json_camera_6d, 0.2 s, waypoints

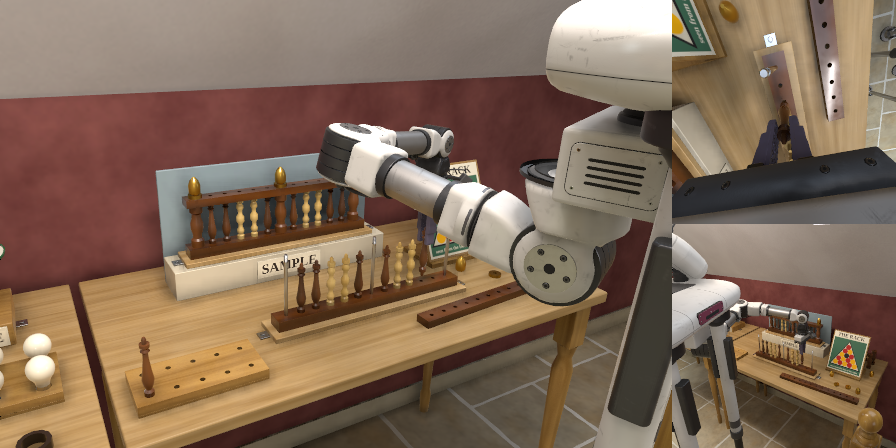R 205 31 1279, -3 93 37, 49 33 -81, 16. Base. Camera 635, 3 -93 -36
{"arm": {"position": [0.205, 0.031, 1.279], "rotation": [0.871, -0.155, 0.466, 0.490, 0.335, -0.805], "gripper": 0.016}, "base": [0.000, 0.000, 0.000]}

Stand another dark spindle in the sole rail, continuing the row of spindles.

{"arm": {"position": [0.205, 0.039, 1.281], "rotation": [0.871, -0.155, 0.466, 0.490, 0.335, -0.805], "gripper": 0.000}, "base": [0.000, 0.000, 0.000]}
